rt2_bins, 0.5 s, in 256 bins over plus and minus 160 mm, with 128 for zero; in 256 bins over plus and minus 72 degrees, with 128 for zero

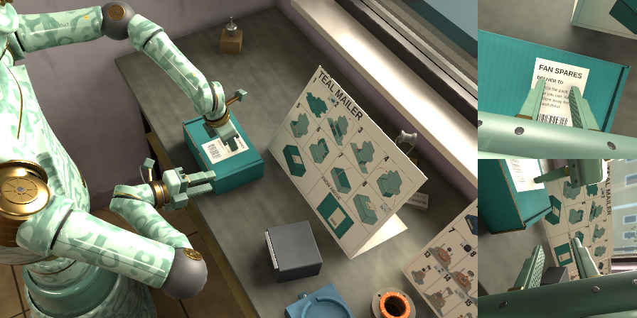R 436 -144 132, 97 3 -25, 25 -1 97, 40. L 555 -16 91, 28 1 -96, 2 -100 -1, 35. Base. Camera 215 -784 1116, 26 55 -80, 90 -43 0

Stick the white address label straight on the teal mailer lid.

0 128 128 128 128 128 128 162 107 128 135 128 128 128 172 128 128 128
